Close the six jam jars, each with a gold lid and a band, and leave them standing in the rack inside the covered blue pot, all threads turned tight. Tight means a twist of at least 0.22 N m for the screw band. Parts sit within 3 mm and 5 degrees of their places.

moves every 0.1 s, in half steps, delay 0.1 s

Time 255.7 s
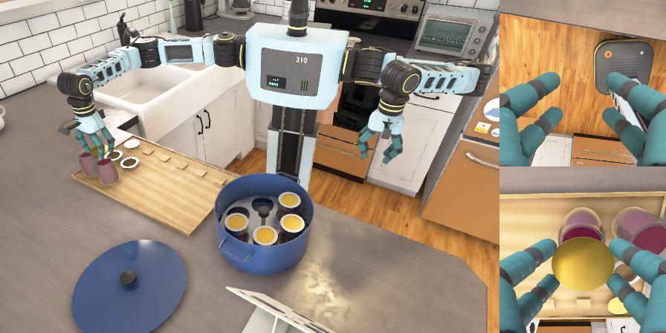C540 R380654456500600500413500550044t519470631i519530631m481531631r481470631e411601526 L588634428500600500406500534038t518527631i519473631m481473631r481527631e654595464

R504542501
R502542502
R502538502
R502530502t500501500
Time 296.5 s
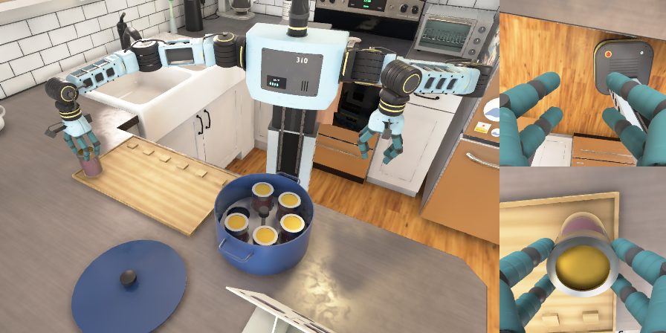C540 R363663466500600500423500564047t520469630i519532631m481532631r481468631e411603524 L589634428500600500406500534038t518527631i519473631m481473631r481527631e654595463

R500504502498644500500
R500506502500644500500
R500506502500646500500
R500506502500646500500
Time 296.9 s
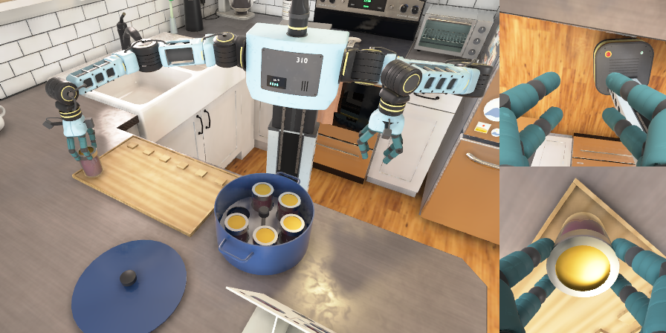C540 R363663466500600500494500600047t520469630i519532631m481532631r481468631e411604525 L589634428500600500406500534038t518527631i519473631m481473631r481527631e654595463

R500504502500646500500t499513498i501477494m501477494r501523494
R500506502500646500500i501477494m501477494r501523494
R500506500500646500500i501477494m501477494r501523494
R502504500500646500500i501477494m501477494r501523494
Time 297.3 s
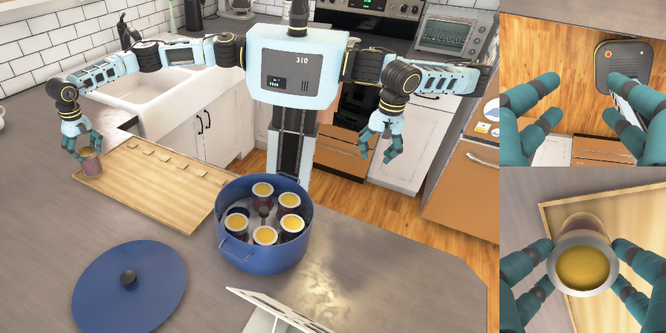C540 R363663466500600500569500572047t519469630i519532631m481532631r481468631e411604525 L589634428500600500406500534038t518527631i519473631m481473631r481527631e654595463

R500504500500644500500i501478494m501477494r501523494
R500506500500644500500i501478494m501477494r501523494
R500506502500646500500i501478494m501477494r501523494
R500506502500646500500i501477494m501477494r501523494
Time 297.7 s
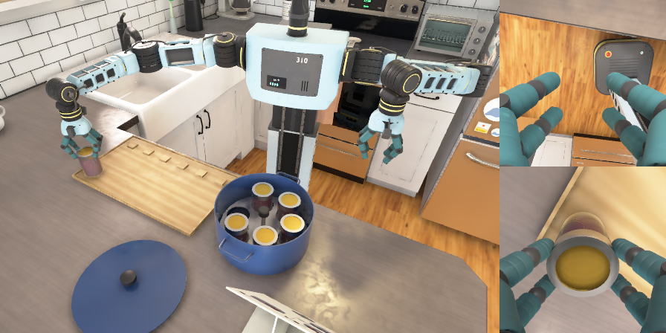C540 R363663466500600500599500489047t519469630i519532631m481532631r481468631e411604525 L589634428500600500406500534038t518527631i519473631m481473631r481527631e654595463

R500506502500646500500i501478494m501477494r501523494
R500506502500646500500i501478494m501477494r501523494
R500506502500646498500i501478495m501477494r501523494
R498506502498646498500i501478495m501477494r501523494
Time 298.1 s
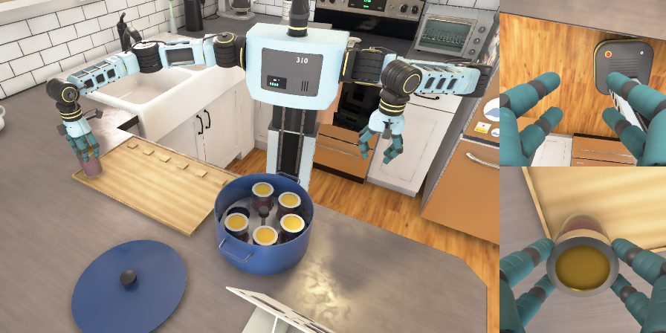C540 R363664466499600500560501420047t519469631i519532631m481532631r481468631e411605525 L589634428500600500406500534038t518527631i519473631m481473631r481527631e654595463

R498506502498646500500i502478495m502477494r502523494
R500506502500638500500i502478494m502477494r502523494
R500504502500600500500i502478494m502477494r502523494
Ri502478494m502477494r502523494
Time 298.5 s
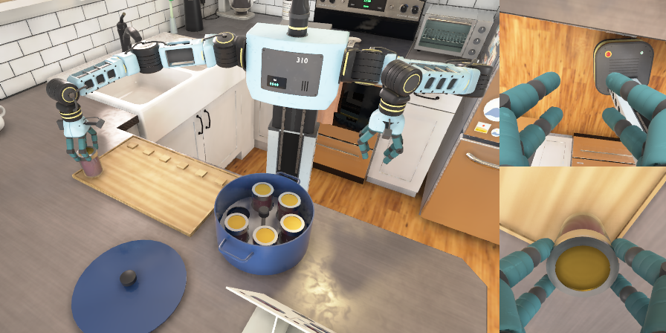C540 R363664465499600500485500401047t519469631i519532631m481532631r481468631e412605525 L589634428500600500406500534038t518527631i519473631m481473631r481527631e654595463

Ri502478495m502477494r502523494
Ri502478495m502477494r502523494
Ri502478495m502477494r502523494
Ri502478495m502477494r502523494
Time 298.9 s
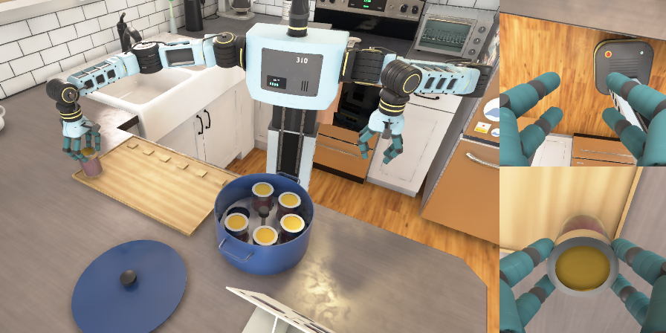C540 R363664465499600500470500405047t519469631i519532631m481532631r481468631e411605525 L589634428500600500406500534038t518527631i519473631m481473631r481527631e654595463

R500498502t499507499i501489498m501488498r501512498
R500496502t500499500i500499500m500499500r500499500
R500494502500494498500t500498500i500502500m500502500r500498500
R500494502500478498500t500496500i500504500m500504500r500496500
R500496502500446500500t500494500i500507500m500507500r500494500
R502496502498406500500t499493500i500507500m500507500r500494500
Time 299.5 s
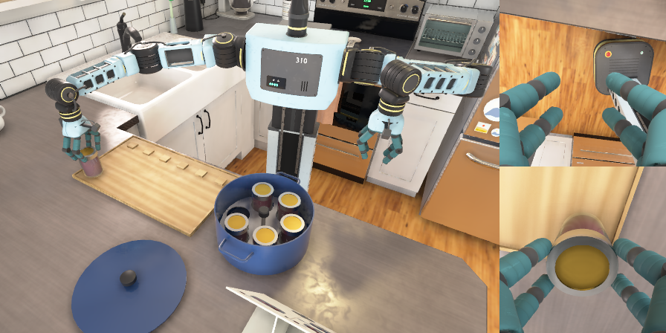C540 R363663465500600500476500403054t519465631i519535631m481535631r481464631e411605525 L588634428500600500406500534038t518527631i519473631m481473631r481527631e654595464

R502498502498374500500i500504500m500504500r500496500
R502498502500354500500t499498500r500499500
R502498502500348500500
R502498502500346502500t500501500
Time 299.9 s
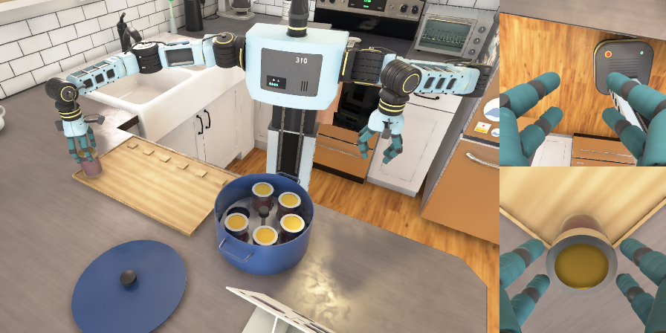C540 R363663465500600500544500410064t518459631i519540631m481540631r481460631e412605525 L588634428500600500406500534038t518527631i519473631m481473631r481527631e654595464

R502498502500346502500
R502498502500346502500
R500498502500346500500
R502500502500344500500
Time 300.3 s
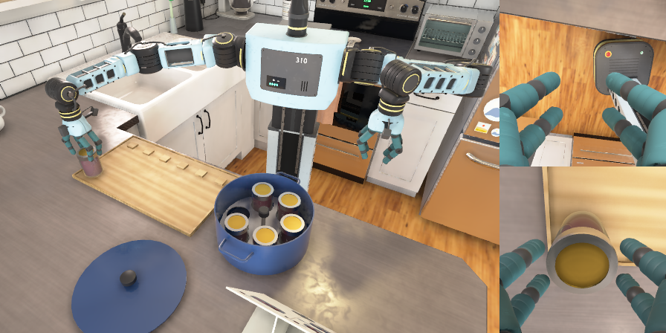C540 R363663465500600500597500477064t518460631i519540631m481540631r481460631e412605525 L588634428500600500406500534038t518527631i519473631m481473631r481527631e654595464

R502500502500344500500
R502500502500344502500
R502498502500346502500
R502498502500346500500
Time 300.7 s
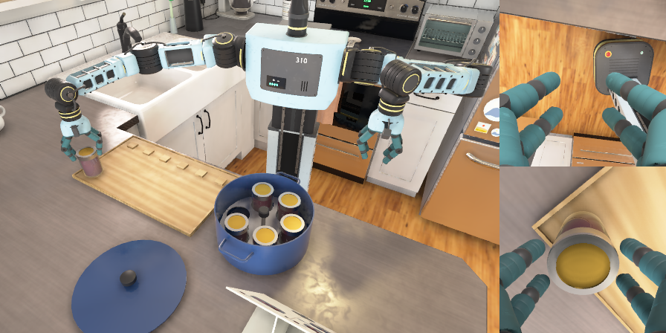C540 R363663465500600500586500551064t518460631i519540631m481540631r481460631e412605525 L588634428500600500406500534038t518527631i519473631m481473631r481527631e654595464

R502498502500346500500
R502498502500346500500
R502498502498346500500e498490500
R502498502498346500500
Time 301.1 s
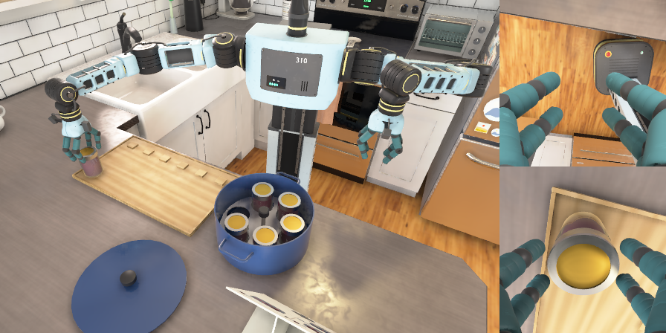C540 R363663465500600500505500600064t518460631i519540631m481540631r481460631e412605525 L588634428500600500406500534038t518527631i519473631m481473631r481527631e654595464

R500498502498344500500
R501498504500344500500
R500498502500372500500t500505500i500495500m500495500r500505500
R502498502500418500500
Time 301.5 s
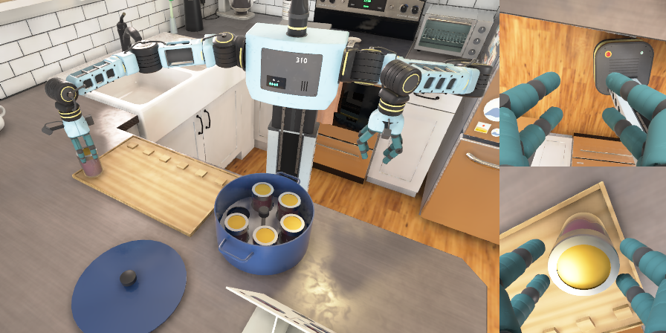C540 R363663465500600500426500567063t518460631i519540631m481540631r481460631e411604525 L588634428500600500406500534038t518527631i519473631m481473631r481527631e654595464

Rt500505500i500495500m500495500r500505500
Rt500505500i500495500m500495500r500505500
Rt500505500i500495500m500495500r500505500
Rt500500501i500495500m500499500r500505500
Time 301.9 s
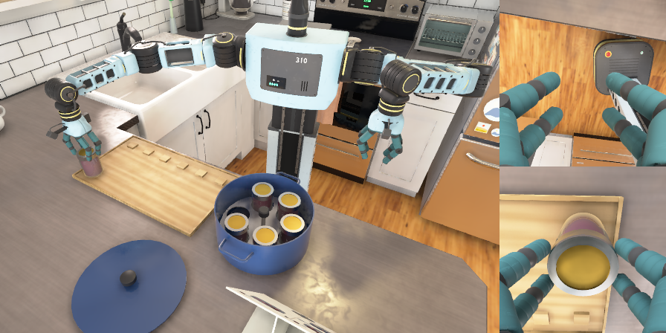C540 R363663465500600500412500547053t518466631i519535631m481536631r481465631e411604525 L588634428500600500406500534038t518527631i519473631m481473631r481527631e654595464

Rt500505499i500491499m500491499r500509499
Rt500517496i500475494m500474494r500525494
Rt500528491i500460485m500459485r500540485
Rt500529490i500457481m500456481r500543481
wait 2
R502500502500524500500t499527491
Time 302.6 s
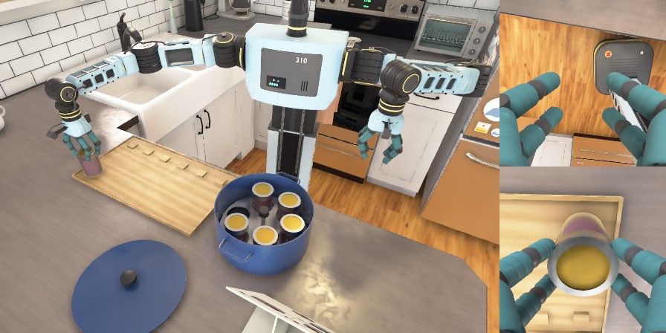C540 R363663465500600500412500547046t519470630i519532631m481533631r481468631e411604525 L588634428500600500406500534038t518527631i519473631m481473631r481527631e654595464

R502506502500570500500
R502512502500610500500
R502516502500636500500
R502518502500644500500
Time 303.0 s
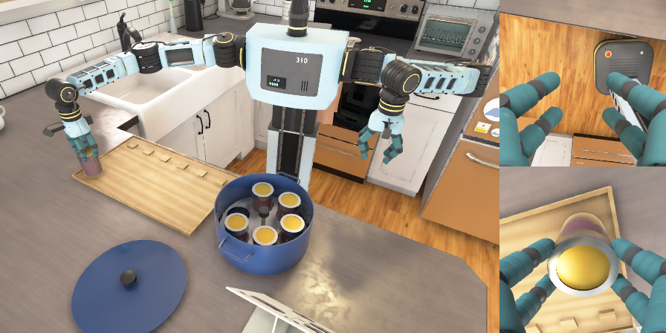C540 R363664465500600500436500577046t519470630i519532631m481533631r481468631e412605524 L589634428500600500406500534038t518527631i519473631m481473631r481527631e654595464

R502520502500648500500
R502520502500648500500
R500522502500648500500
R500522500500648500500
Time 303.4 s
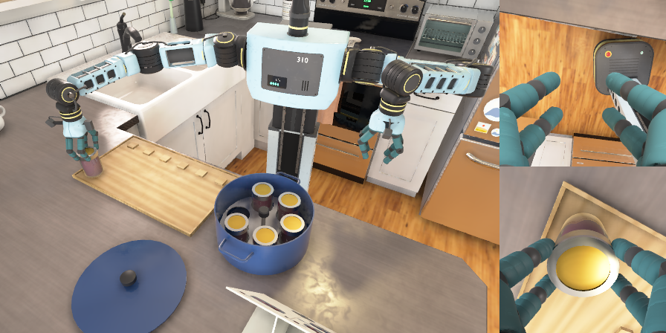C540 R363664466500600500525500597046t519470630i519531631m481533631r481468631e412605524 L589634428500600500406500534038t518527631i519473631m481473631r481527631e654595463

R500522500500648500500
R500522500500638498500
R500524500500624498500
R500524498500610500500
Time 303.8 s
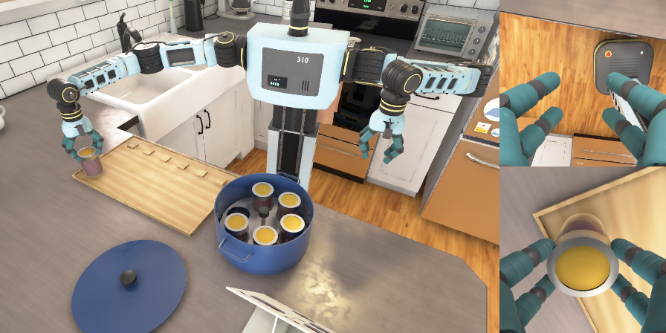C540 R363664466500600499586500551045t520469630i519531631m481532631r481468631e412606524 L589634428500600500406500534038t518527631i519473631m481473631r481527631e654595463

R500524498502600500500
R498524498502596500500
R498524498502596498500
R496524499502596500500
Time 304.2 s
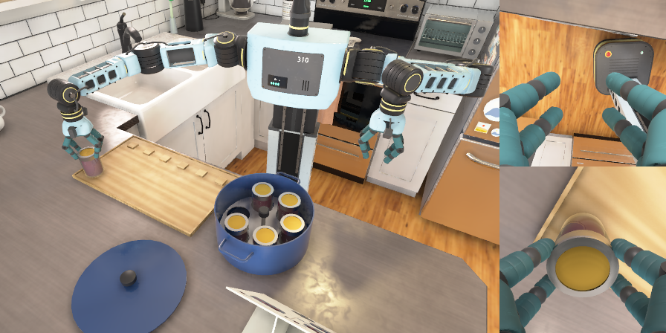C540 R364664466500600499600500497045t520470630i519531631m481532631r481468631e412606524 L590634428500600500406500534038t518527631i519473631m481473631r481527631e654595463

R494526501502598500500
R494526501502586500500
R494526503500568500500
R494526503500550500500
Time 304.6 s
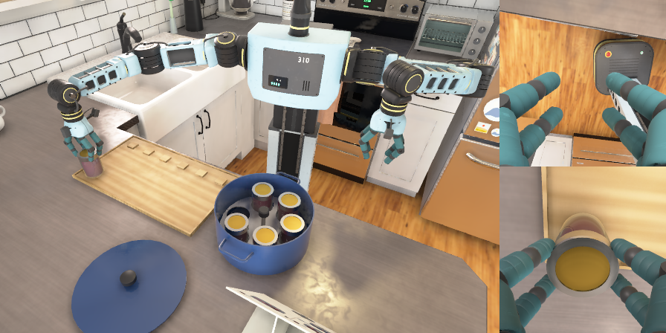C540 R364664465499600499589500455045t520470630i519531630m481532631r481468631e412606524 L590634428500600500406500534038t518527631i519473631m481473631r481527631e654595463

R494506501500492500500
hold
R494506499
R496506501
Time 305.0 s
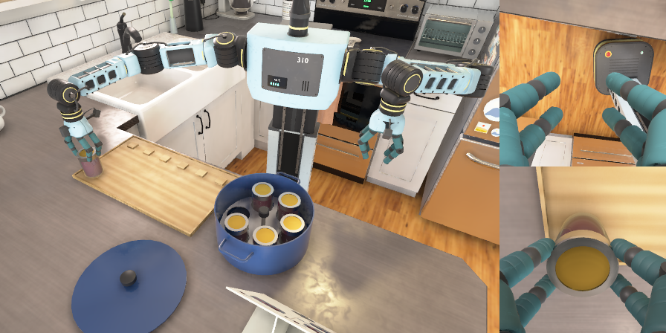C540 R363664465500600499589500453045t520470630i519531630m481532631r481468631e412606525 L589634428500600500406500534038t518527631i519473631m481473631r481527631e654595463

hold
hold
R500488500
R508470497500498500500
R532448487500488500500
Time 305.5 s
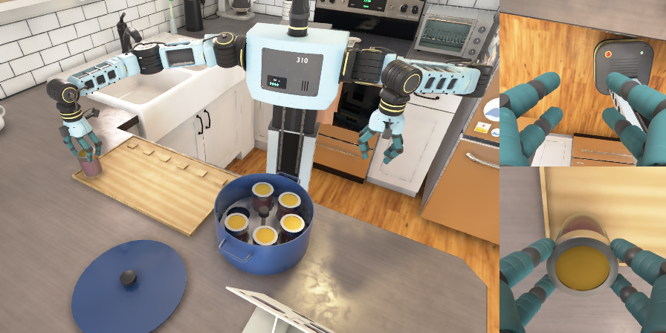C540 R363664465500600499589500454045t520470630i519531630m481532631r481468631e412606525 L589634427500600500406500534038t518527631i519473631m481473631r481527631e654595463

R565434478500478500500
R598434467500468500500
R621444455500462500500
R630456450500458500500
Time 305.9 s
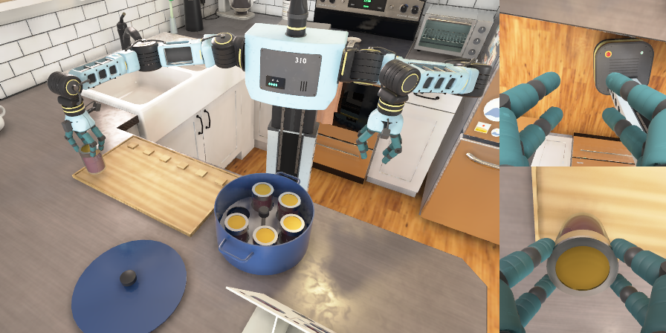C540 R371656462499600499593500463045t520470630i519531630m481532631r481468631e411604528 L588634428500600500406500534038t518527631i519473631m481473631r481527631e654595464

R633466445502456498500
R633468445502456498500
R636466447500454498500
R636466449500454498500
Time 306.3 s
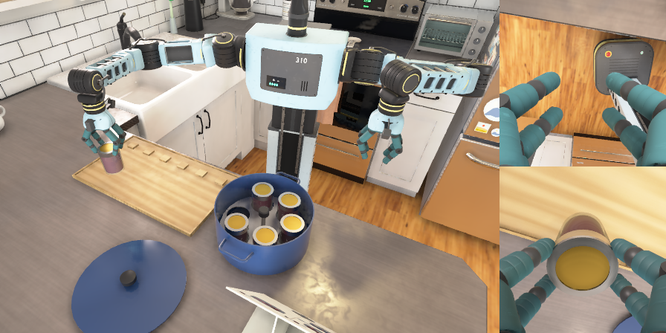C540 R391650453499600500599501486045t520470630i519531630m481532631r481468631e411603527 L588634427500600500406500534038t518527631i519473631m481473631r481527631e654595464

R636466447500454498500
R636466447500456498500e509502436
R635466445500456500500e512500431
R634466447500456500500e517496423
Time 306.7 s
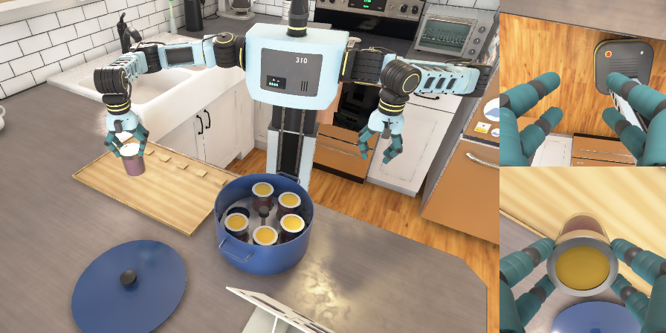C540 R413645444500600500599500512045t520470630i519531630m481532631r481468631e412604519 L588634428500600500406500534038t518527631i519473631m481473631r481527631e654595464

R634466447500454500500
R634466449500454498500
R634466449500456498500
R634468449500456498500e541482409
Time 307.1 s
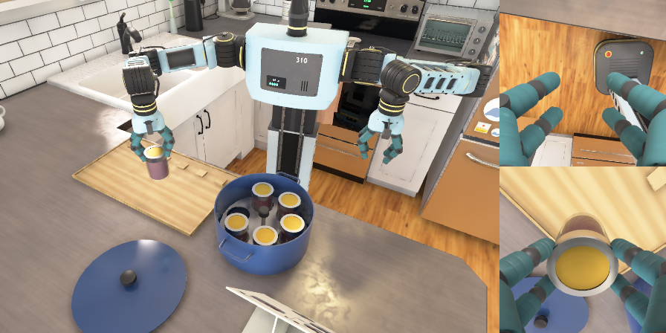C540 R437639433499600500592501539045t520470630i519531630m481532631r481468631e417604502 L588634427500600500406500534038t518527631i519473631m481473631r481527631e654595464

R634468447498456500500e545464410
R632468448498456500500e554456413 Le500500498
R632468448498456500500e563450412
R632472450500456498500e572456414
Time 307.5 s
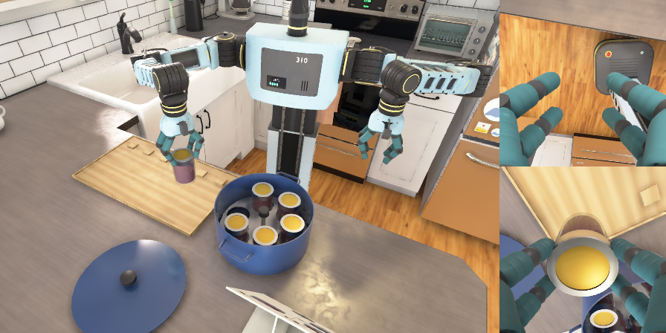C540 R456635425499600500581501558045t520470630i519531630m481532631r481468631e422600491 L589634427500600500406500534038t518527631i519473631m481473631r481527631e654595464

R632476448500456498500e582460417
R628482450498458498500
R620486451498460500500
R601490460498466500500
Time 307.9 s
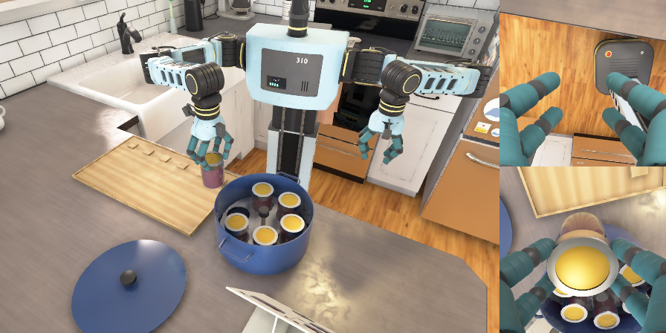C540 R481631415500600500562500578045t520470630i519531630m481532631r481468631e439592474 L589634427500600500406500534038t518527631i519473631m481473631r481527631e654596464

R577494472498474500500
R544496485498484498500
hold
hold
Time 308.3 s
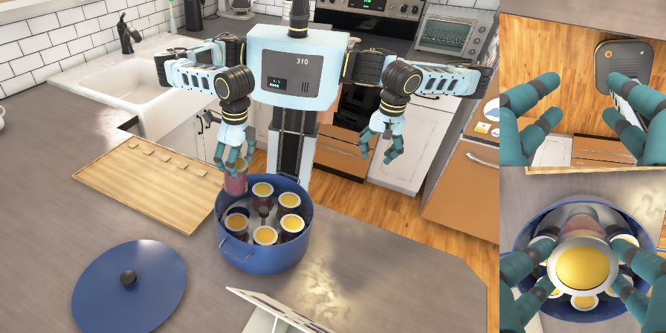C540 R493630410499600500550500586045t520470630i519531630m481532631r481468631e447591469 L589634427500600500406500534038t518527631i519473631m481473631r481527631e654596464

hold
hold
hold
hold
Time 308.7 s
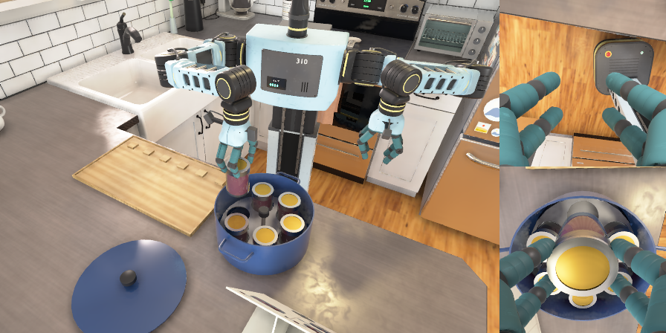C540 R493631410500600500550500587045t520470630i519531630m481532631r481468631e447592469 L589634427500600500406500534038t518527631i519473631m481473631r481527631e654596464

hold
R497496505
R497496507
hold
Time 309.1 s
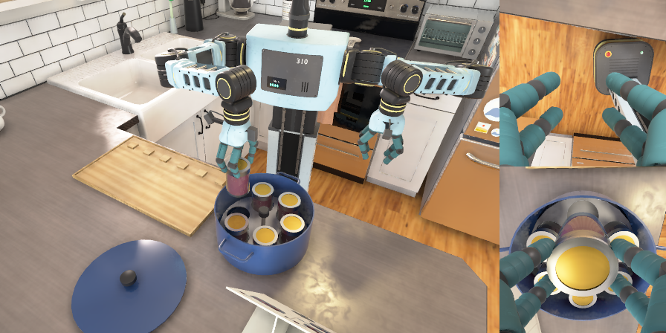C540 R493631410500600500550500587045t520470630i519531630m481532631r481468631e447592469 L589634427500600500406500534038t518527631i519473631m481473631r481527631e654596464

hold
hold
R499516504
R496536503
R494566503500500498500
